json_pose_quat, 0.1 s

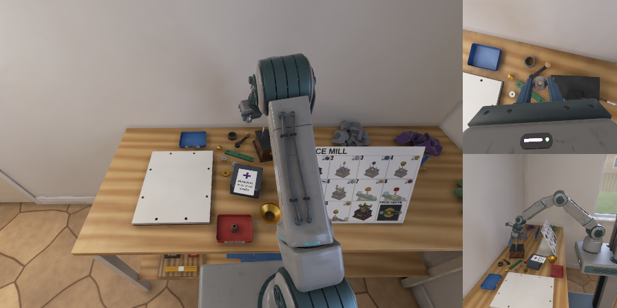R 746 34 190, 42 13 -90, 27 -96 -1, 30. Base. Head -3 49. Camera 2 147 800, 66 -3 -75, -5 -100 0
{"arm": {"position": [0.746, 0.034, 0.190], "rotation": [0.034, -0.965, -0.134, -0.224], "gripper": 0.030}, "base": [0.000, 0.000, 0.000], "head": [-0.051, 0.849]}

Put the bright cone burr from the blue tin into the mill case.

{"arm": {"position": [0.733, -0.032, 0.213], "rotation": [0.028, -0.970, -0.102, -0.221], "gripper": 0.020}}
